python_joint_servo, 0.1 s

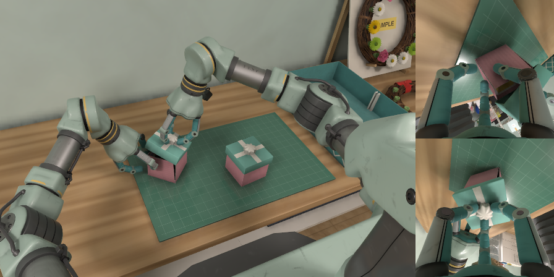R joints 85 16 -74 68 -121 104 21, 605 -23 928, 1 33 -94, -100 5 0, 27, tips 0 -22 146, 19 10 147, -18 10 146. L joints 67 21 -55 69 -127 101 -22, 605 51 857, -1 -54 -84, 86 -43 27, 34, tips 0 26 146, 21 -12 145, -21 -13 146. Torso joints 303. Base. Camera -19 199 1540, 65 -34 -68, -41 -91 7
right.servo_j([1.483, 0.286, -1.294, 1.192, -2.112, 1.810, 0.368])
right.gripper.move(0.027)
right.move_thumb(0.000, -0.022, 0.146)
right.move_index(0.019, 0.010, 0.147)
right.move_middle(-0.018, 0.010, 0.146)
left.servo_j([1.166, 0.363, -0.963, 1.204, -2.209, 1.768, -0.389])
left.gripper.move(0.034)
left.move_thumb(0.000, 0.026, 0.146)
left.move_index(0.021, -0.012, 0.145)
left.move_middle(-0.021, -0.013, 0.146)
torso.move(0.303)
base.move(0.000, 0.000, 0.000)

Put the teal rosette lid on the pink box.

right.servo_j([1.543, 0.204, -1.385, 1.111, -2.146, 1.876, 0.354])
right.gripper.move(0.012)
right.move_thumb(0.000, -0.015, 0.144)
right.move_index(0.011, 0.004, 0.143)
right.move_middle(-0.011, 0.005, 0.142)
left.servo_j([1.165, 0.362, -0.963, 1.201, -2.209, 1.766, -0.392])
left.gripper.move(0.036)
left.move_thumb(0.000, 0.027, 0.146)
left.move_index(0.022, -0.012, 0.145)
left.move_middle(-0.023, -0.013, 0.146)
